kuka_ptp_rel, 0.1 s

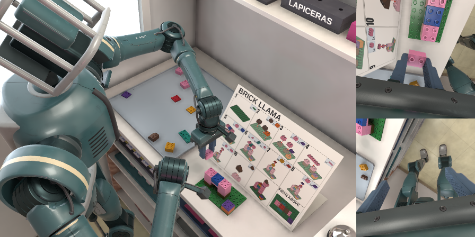R joints 50 38 -59 132 -106 98 -95, 298 -77 215, -7 26 -96, -5 -96 -26, 110. L joints 76 44 -99 109 -106 76 17, 410 174 121, 1 1 -100, -77 -64 -1, 30. Torso joints 491. Base. Camera 347 -661 1120, -3 70 -71, 100 3 -1

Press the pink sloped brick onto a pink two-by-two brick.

R: PTP_REL {A1 -0.01, A2 0.02, A3 0.00, A4 0.05, A5 -0.01, A6 0.00, A7 0.03}
L: PTP_REL {A1 -0.46, A2 -2.60, A3 0.12, A4 -2.00, A5 -0.34, A6 0.24, A7 1.70}
L: GRIP(0.0)
